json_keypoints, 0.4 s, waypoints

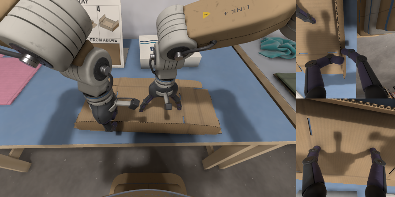R 388 -47 815, 1 1 -100, -6 100 1, 126, tips 0 -75 145, 0 74 147. L 296 109 860, 1 0 -100, -100 4 -1, 0, tips 0 -4 144, 0 -11 108. Base. Head 0 52. Camera 111 1 1234, 61 0 -79, 0 -100 0
{"right": {"points": [386.3, -47.3, 935.2, 392.2, -119.4, 814.8, 383.3, 26.4, 815.7], "thumb": [0.0, -75.3, 145.3], "index": [0.0, 74.0, 147.1]}, "left": {"points": [294.7, 108.5, 979.5, 285.6, 109.0, 859.4, 305.6, 108.3, 859.6], "thumb": [0.0, -3.7, 144.1], "index": [0.0, -11.5, 108.0]}, "base": [0.0, 0.0, 0.000], "head": [0.001, 0.906]}

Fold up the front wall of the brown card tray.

{"right": {"points": [383.7, -47.3, 926.9, 388.8, -116.1, 807.0, 379.2, 21.4, 806.9], "thumb": [0.0, -69.4, 148.3], "index": [0.0, 64.1, 150.4]}, "left": {"points": [281.7, 109.0, 978.1, 272.2, 109.4, 858.1, 292.2, 108.7, 858.2], "thumb": [0.0, -1.6, 145.3], "index": [0.0, -11.3, 107.8]}}
